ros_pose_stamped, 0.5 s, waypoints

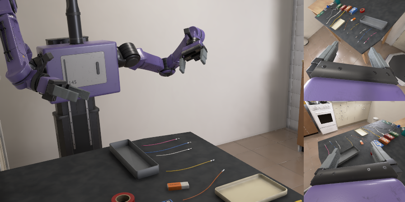R 553 -150 255, 62 71 -33, 78 -58 22, 94. L 410 387 268, 65 -55 -52, -76 -52 -40, 94. Camera 1538 -418 503, -85 45 -27, 48 87 -6
right_pose: {position: {x: 0.5532, y: -0.1502, z: 0.2555}, orientation: {x: -0.699, y: -0.422, z: -0.551, w: 0.175}}
right_gripper: {position: 0.0940}
left_pose: {position: {x: 0.4104, y: 0.3872, z: 0.2685}, orientation: {x: 0.723, y: -0.489, z: 0.486, w: 0.052}}
left_gripper: {position: 0.0940}

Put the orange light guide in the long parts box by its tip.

right_pose: {position: {x: 0.5534, y: -0.1499, z: 0.1958}, orientation: {x: -0.699, y: -0.421, z: -0.551, w: 0.175}}
left_pose: {position: {x: 0.4106, y: 0.3869, z: 0.2081}, orientation: {x: 0.723, y: -0.489, z: 0.486, w: 0.052}}
